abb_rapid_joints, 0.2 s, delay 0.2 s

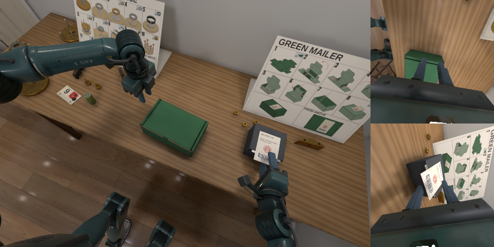R joints 86 78 -102 114 24 -32 -19, 562 -353 91, 88 9 -46, 46 4 89, 47. L joints 107 19 -107 65 -71 87 -48, 569 119 137, 0 1 -100, 100 -1 0, 28. Torso joints 296. Base. Camera 315 -157 648, 39 17 -90, 46 -89 3
T_ROB_R: MoveAbsJ [86.4,78.1,-101.9,113.6,23.8,-31.8,-19.3], vmax, fine, tool0;
T_ROB_R: g_MoveTo 47.5;
T_ROB_L: MoveAbsJ [107.3,18.6,-107.2,64.9,-70.6,87.1,-47.5], vmax, fine, tool0;
T_ROB_L: g_MoveTo 28.3;
Set_torso [295.9];
Set_base [0.0,0.0,0.0];

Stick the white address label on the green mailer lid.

T_ROB_R: MoveAbsJ [86.4,78.1,-101.9,113.5,23.7,-31.8,-19.2], vmax, fine, tool0;
T_ROB_R: g_MoveTo 6.2;
